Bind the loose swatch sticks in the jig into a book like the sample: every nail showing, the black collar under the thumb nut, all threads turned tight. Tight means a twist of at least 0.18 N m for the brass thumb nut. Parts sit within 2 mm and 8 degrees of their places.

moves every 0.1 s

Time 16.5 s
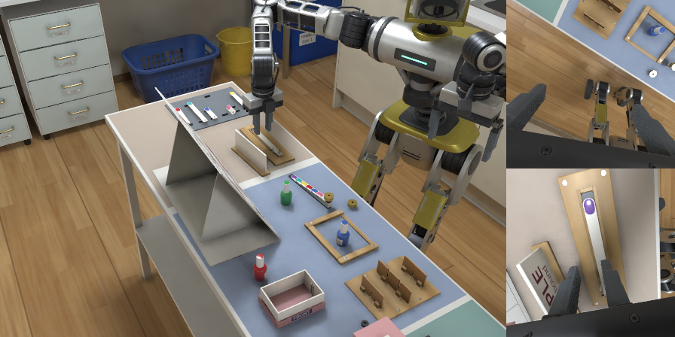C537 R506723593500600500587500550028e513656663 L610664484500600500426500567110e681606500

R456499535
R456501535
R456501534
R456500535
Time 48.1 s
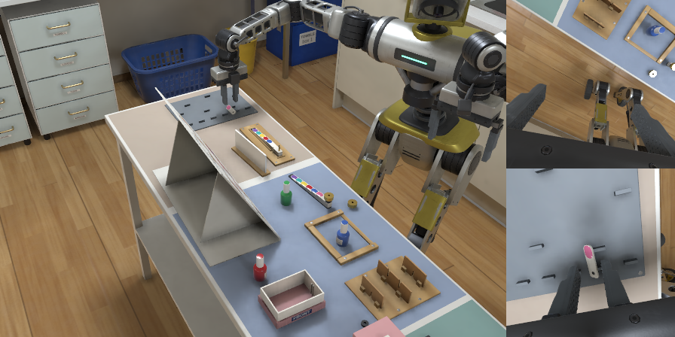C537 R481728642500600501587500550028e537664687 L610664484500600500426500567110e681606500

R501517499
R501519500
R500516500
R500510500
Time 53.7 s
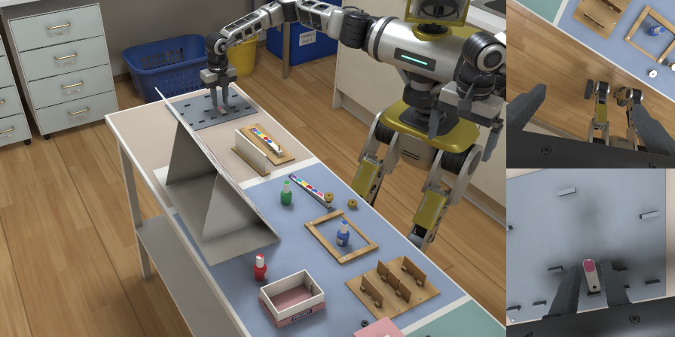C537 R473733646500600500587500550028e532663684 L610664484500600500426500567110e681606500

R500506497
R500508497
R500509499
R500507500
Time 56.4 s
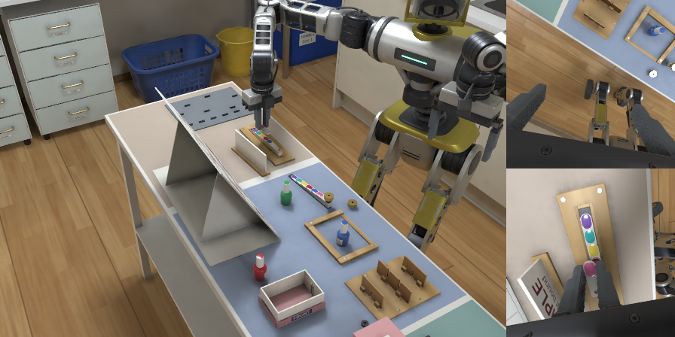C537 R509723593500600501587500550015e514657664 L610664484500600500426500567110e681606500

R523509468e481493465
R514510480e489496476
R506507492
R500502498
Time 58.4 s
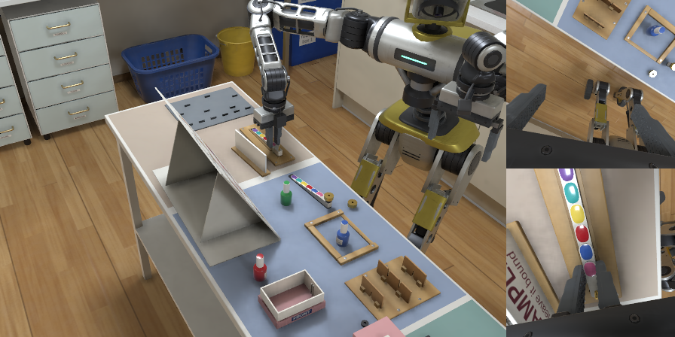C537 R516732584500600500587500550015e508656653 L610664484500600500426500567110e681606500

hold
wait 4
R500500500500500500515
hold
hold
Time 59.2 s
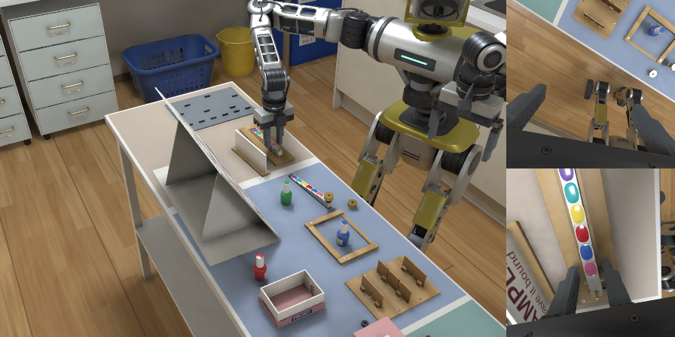C537 R516732584500600500587500550030e508656653 L610664484500600500426500567110e681606500

hold
R500499500
R500493500
R500485500
R500474501
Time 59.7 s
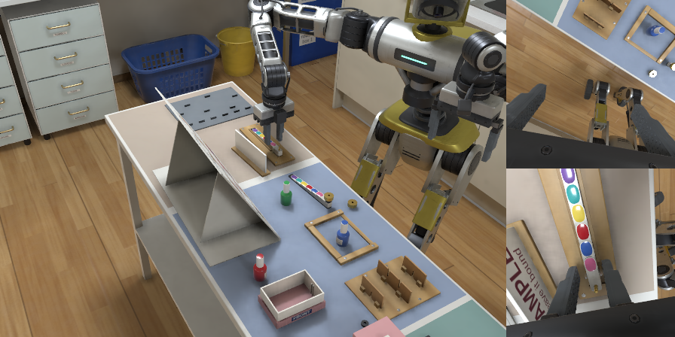C537 R516727584500600500587500550030e508656654 L610664484500600500426500567110e681606500

R501467503
R501465511
R502468521
R504475531
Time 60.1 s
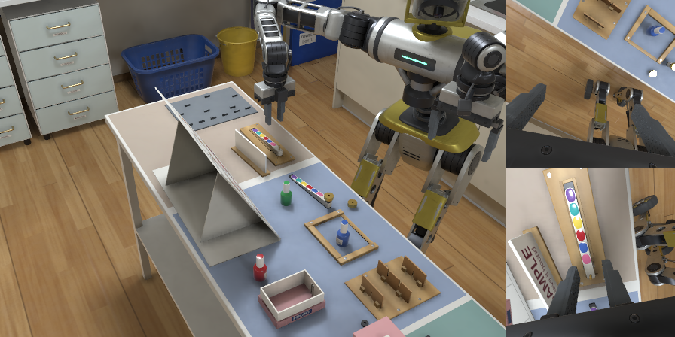C537 R517713591500600500587500550030e512655661 L610664484500600500426500567110e681606500

R504482537
R503488531
R503493522
R501497511
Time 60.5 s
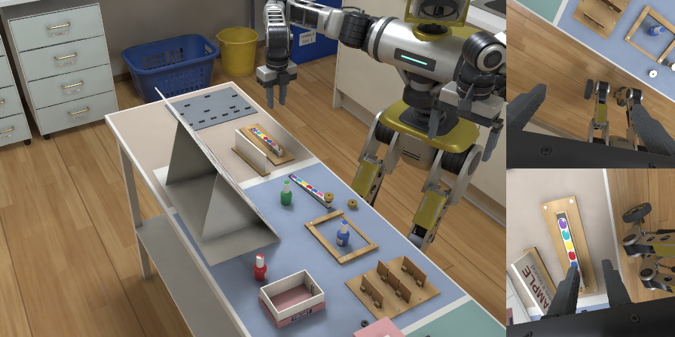C537 R518708603500600500587500549030e521659674 L610664484500600500426500567110e681606500

R500499504
hold
hold
hold
B499500494
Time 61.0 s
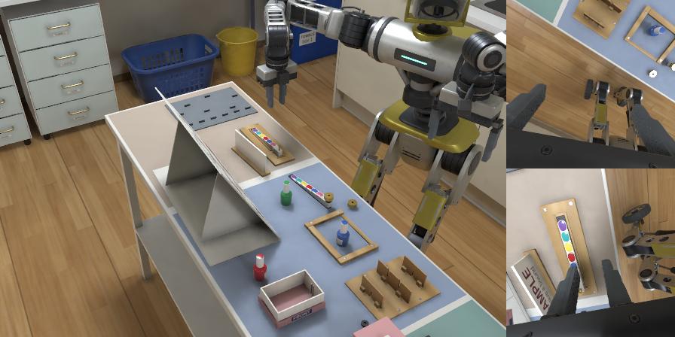C537 R518708603500600500587500549030e522659675 L610664484500600500426500567110e681606500

B499500481
B500500466
L499500500 B501500453
B500500443
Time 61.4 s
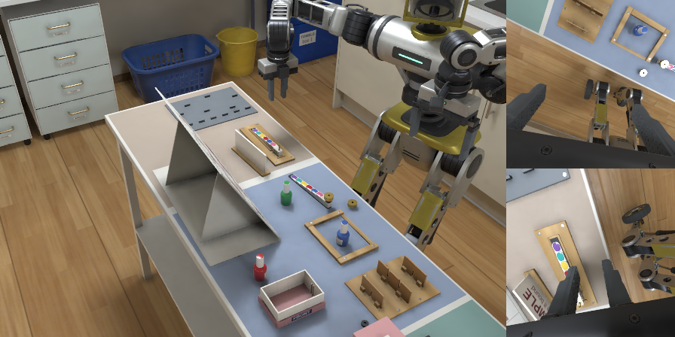C537 R520708615500600500592500539030e530659684 L597664486500600500434500575110e671606496

R500500501 L499500501 B500500435
B500500430
B500500427
B500500428
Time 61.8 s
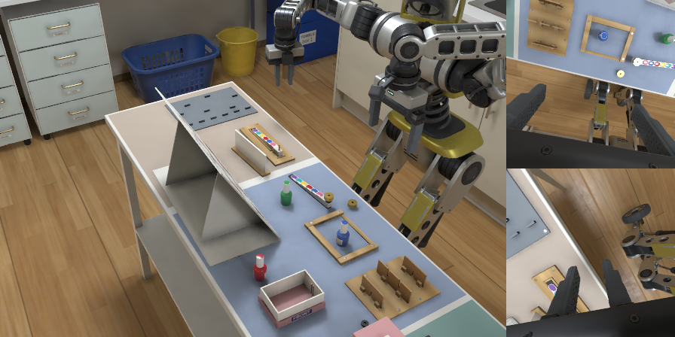C537 R527708638500600500598500519030e550659702 L574664495500600500452500588110e649606489

L500500500 B500500432
B500500439
B500500448
B500500460
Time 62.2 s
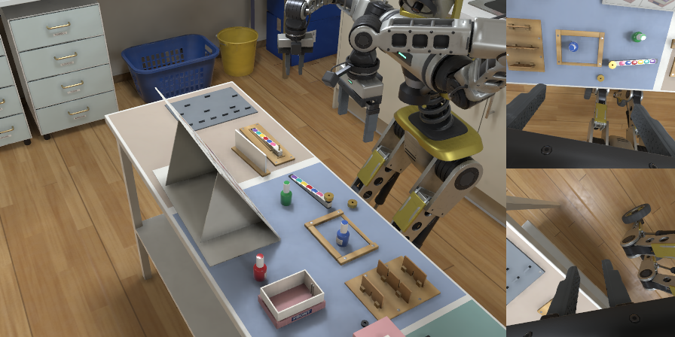C537 R535708655500600500600500501030e572659715 L557664506500600500468500595110e629606486

R500500499 L501500499 B500500473
B500500488
R500500499 L501500499
hold
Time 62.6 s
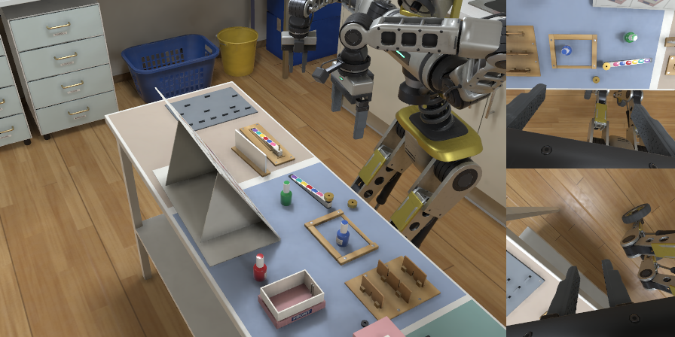C537 R537708657500600500600500498030e577659717 L555664508500600500471500596110e623606486

hold
L500500500
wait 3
L500499498500498500500
L501498494500495501500
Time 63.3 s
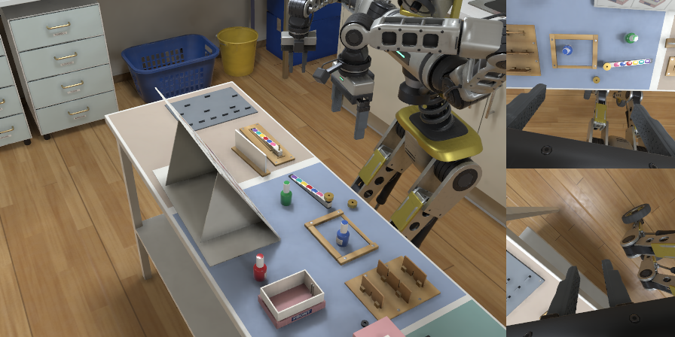C537 R537708657500600500600500498030e577659717 L555664507500600500469500595110e624606486

L502496488499492502500
L503495483499488503500
L505494478499484503500
L507492473499481503500
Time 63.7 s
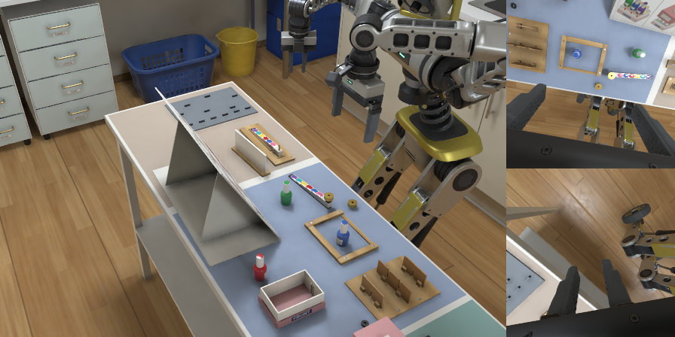C537 R537708657500600500600500498030e577659717 L557661499496600498450499587110e629607484

L509491469499478504500e520503498
L511492466500474505500e524504497
L515493463501471505500e525508496
L518495461502469505500e526511495
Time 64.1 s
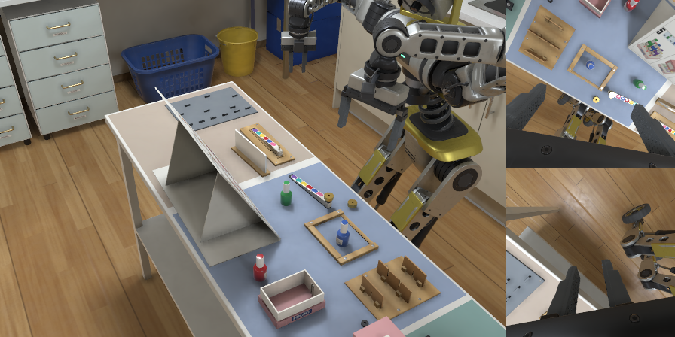C537 R537708657500600500600500498030e577659717 L562658484489599496420494560110e639610483

L520497460503467506500
L522499460504465506500
L524504460505463505500
L525508461507463504500e523522493
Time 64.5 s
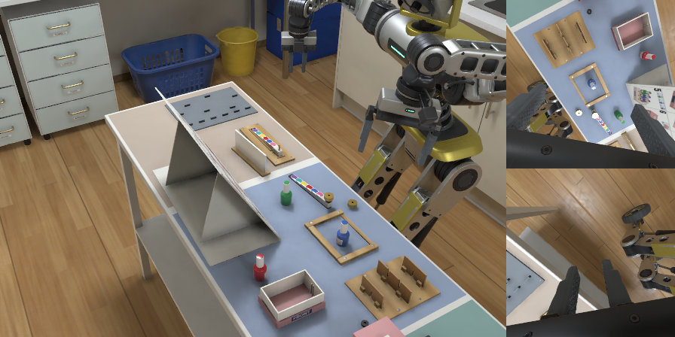C537 R537708657500600500600500498030e577659717 L572659466483598496402483510110e650617480

L525513464508463504500e521526492
L523518467509462503500e519528492
L521522471511462502500e515529492
L517526475512464501500e510530491
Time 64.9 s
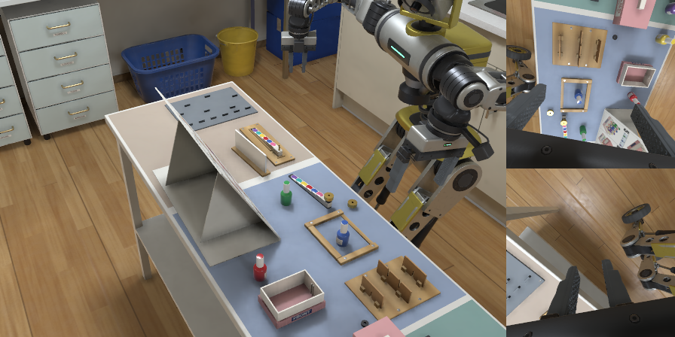C537 R537708657500600500600500498030e577659717 L582667452479598501414482453110e659629476

L513529480512465500500e507531491
L509531484511466498500e502530491
L504531488511468497500e498531491
L499531491511470496500e493528491
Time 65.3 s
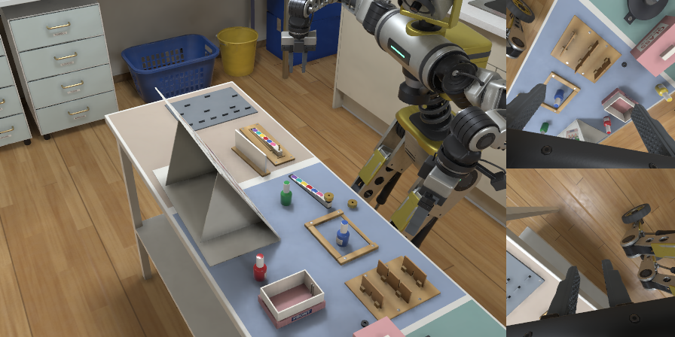C537 R537708657500600500600500498030e577659717 L585680446479597508447496415110e660643472

L494530494510472495500e489526491
L491527497508473494500e486523491
L488523499507475494500e485520491
L486521500505477493500e482515493
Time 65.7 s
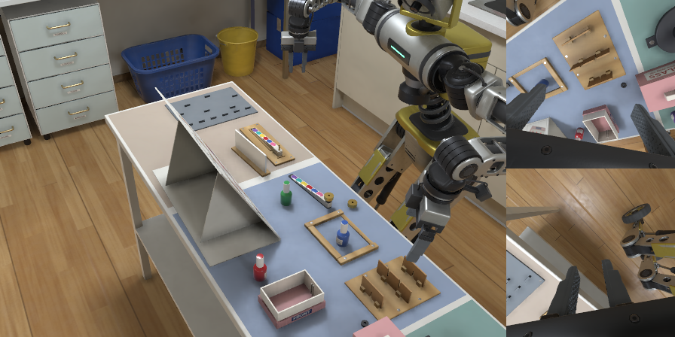C537 R537708657500600500600500498030e577659717 L581692445483598513484510402110e654653469

L484517500503478493500e480511494
L484514501502480493500e480509494
L485510501501481493500e480507495
L486507500499482493500
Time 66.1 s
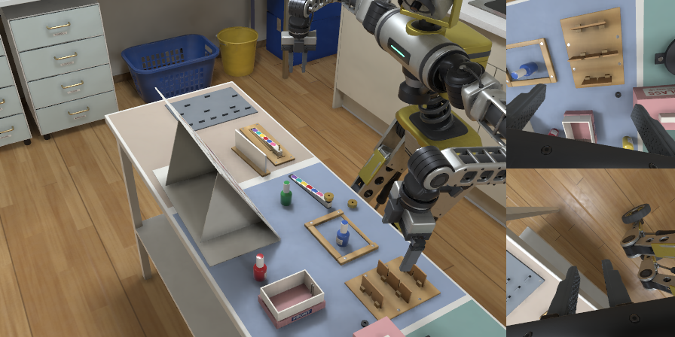C537 R537708657500600500600500498030e577659717 L574697445490599512515513402110e645657466

L486504500498484494500
L487501499497486495500
L488499498496487495500
L490498498496488496500
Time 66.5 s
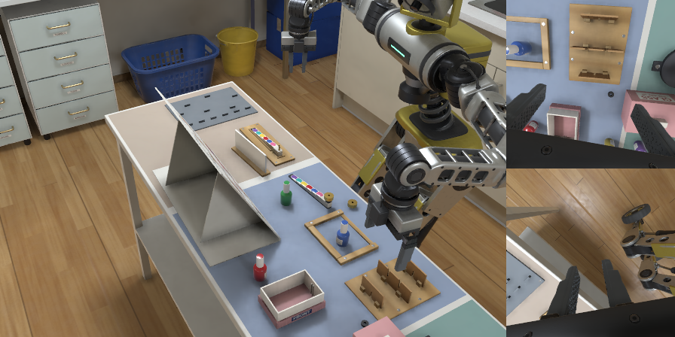C537 R537708657500600500600500498030e577658717 L568698444497600505537506407110e637660465

L492498498497490497500
L494498498497492498500
L495498499497494498500
L497498499498495498500
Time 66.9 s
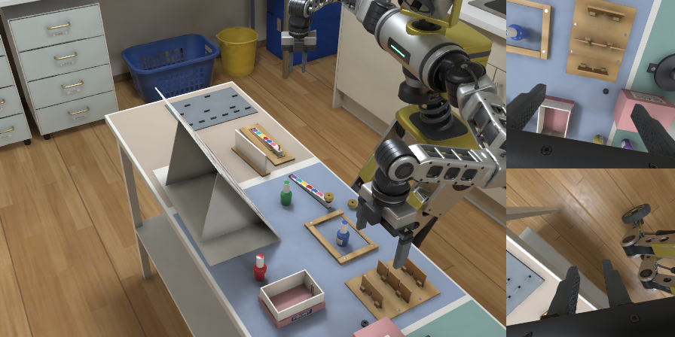C537 R537708657500600500600500498030e577658717 L566697444500600501547501412110e632661465

L498499499499497499500
hold
hold
L498505494500500500460
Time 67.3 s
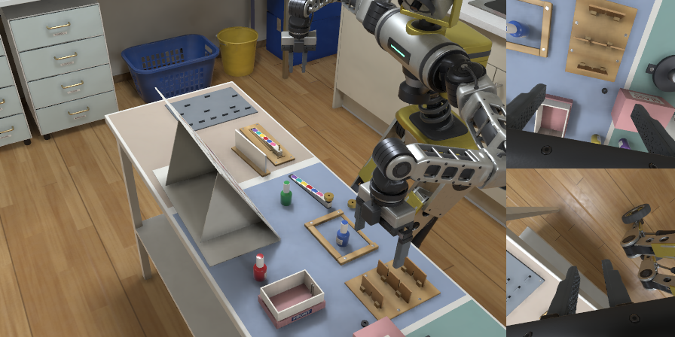C537 R537708657500600500600500498030e577658717 L565697443500600500549500413110e631662465

L496511487500500500460
L495517482500500500460
L494519480499500500460
L494521479499500500463
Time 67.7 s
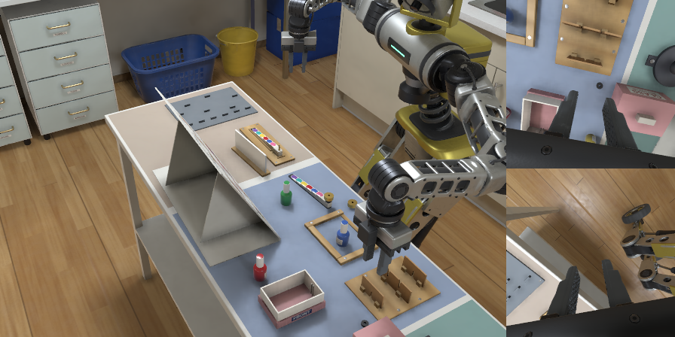C537 R537708657500600500600500498030e577658717 L563704435500600500549500413025e628663465

L493522480
L495524482
L496527485
L497531490
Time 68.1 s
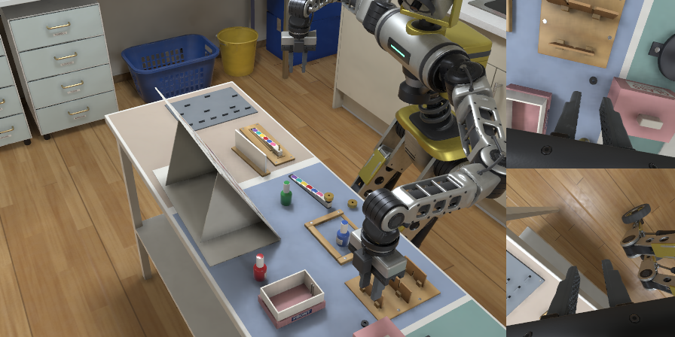C537 R537708657500600500600500498030e577658717 L561715428500600500549500413025e622667466

L498533494
L499531497
L500526499
L500516500
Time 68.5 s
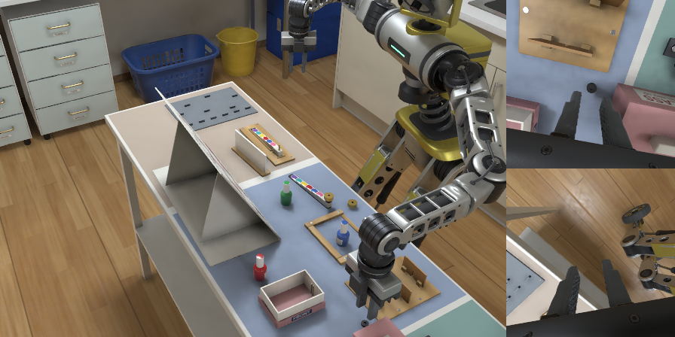C537 R537708657500600500600500498030e577658717 L561728427500600500549500413025e621671467

L500506501
L499501500
L500500500
hold
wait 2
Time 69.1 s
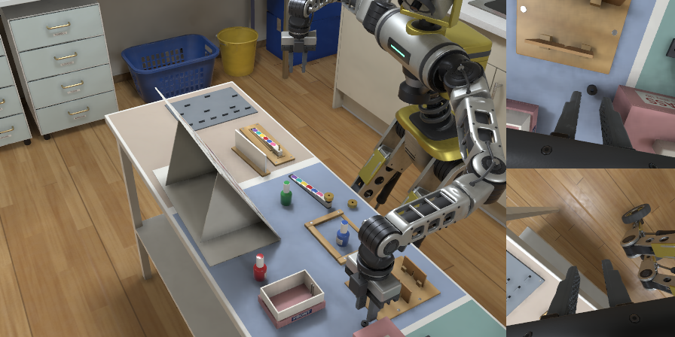C537 R537708657500600500600500498030e577658717 L561729427500600500549500413025e621671467

L500509499
L501518499
L501520500
L500516500
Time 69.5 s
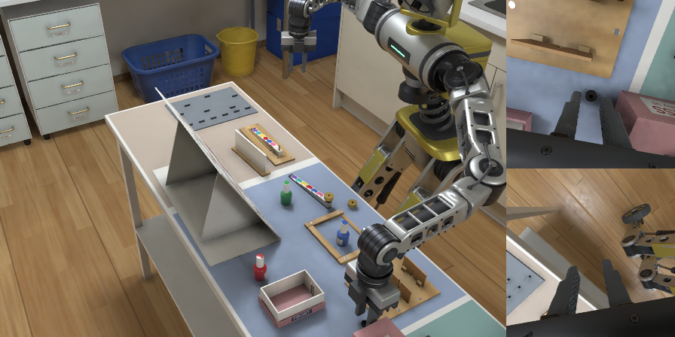C537 R537708657500600500600500498030e577658717 L561735427500600500549500413025e620673467

L500510500
L500505500
hold
hold
